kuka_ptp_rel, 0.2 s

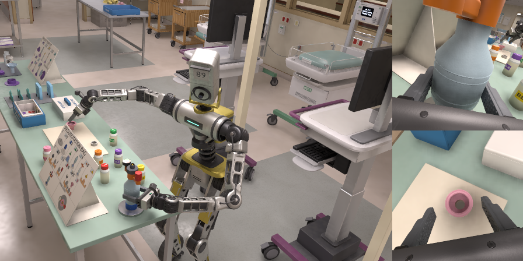R joints 123 111 -118 78 -126 60 42, 272 -784 96, 25 -56 -79, -91 -42 0, 76. L joints 30 24 -37 86 -68 46 -74, 504 -6 94, 24 -97 -8, -97 -24 0, 70. Torso joints 416. Base. Camera 1434 1037 1159, -70 -54 -46, -65 76 10

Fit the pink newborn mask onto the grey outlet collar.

R: PTP_REL {A1 0.01, A2 -0.18, A3 -0.24, A4 -0.24, A5 0.10, A6 -0.21, A7 0.06}
L: GRIP(60.4)
